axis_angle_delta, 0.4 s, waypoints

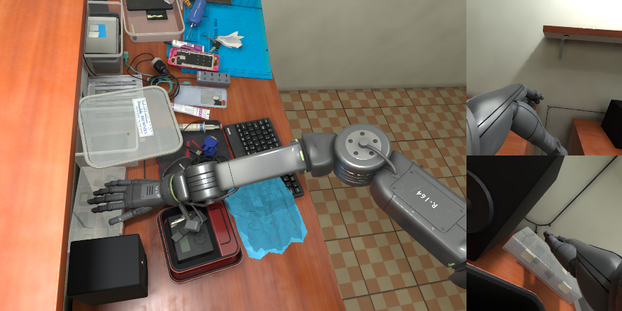R 620 -516 32, 34 -3 -94, 94 -9 34, 25, tips 50 85 63, 22 117 85, 3 127 88, -15 119 84, -33 101 74. L 457 -36 256, 40 -63 -66, -90 -41 -16, 81, tips 13 10 103, 18 -89 104, 3 -90 105, -11 -90 102, -24 -88 86. Camera 549 -256 725, -22 -47 -85, -97 17 16

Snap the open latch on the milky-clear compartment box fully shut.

right position: 0.2 0.1 -0.3; rotation: 0.11 0.93 -0.35 6.5; gripper: 2.4; thumb: -0.3 0.2 -0.1; index: 0.1 0.3 -0.4; middle: 0.0 0.2 -0.3; ring: -0.1 0.2 -0.2; little: -0.1 0.2 -0.3
left position: 0.0 0.0 0.0
